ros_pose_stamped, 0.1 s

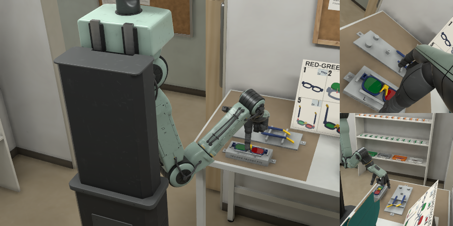R 500 -239 86, 1 0 -100, 100 -4 1, 80, tips 20 -12 148, 20 123 149, 8 52 90, -13 48 80. Base. Camera -936 -525 1078, 78 35 -52, 38 -92 -4
pose: {position: {x: 0.4999, y: -0.2389, z: 0.0863}, orientation: {x: 0.721, y: 0.693, z: 0.002, w: 0.002}}
gripper: {position: 0.0804}
thumb: {thumb_x: 0.0200, thumb_y: -0.0119, thumb_z: 0.1479}
index: {index_x: 0.0199, index_y: 0.1233, index_z: 0.1489}
middle: {middle_x: 0.0081, middle_y: 0.0521, middle_z: 0.0897}
ring: {ring_x: -0.0132, ring_y: 0.0483, ring_z: 0.0800}
base: {forward: 0.0000, left: 0.0000, turn_left: 0.000}

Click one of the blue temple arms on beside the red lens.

pose: {position: {x: 0.5009, y: -0.2392, z: 0.0863}, orientation: {x: 0.721, y: 0.693, z: 0.002, w: 0.002}}
gripper: {position: 0.0809}
thumb: {thumb_x: 0.0199, thumb_y: -0.0115, thumb_z: 0.1478}
index: {index_x: 0.0196, index_y: 0.1211, index_z: 0.1490}
middle: {middle_x: 0.0081, middle_y: 0.0527, middle_z: 0.0896}
ring: {ring_x: -0.0133, ring_y: 0.0486, ring_z: 0.0794}
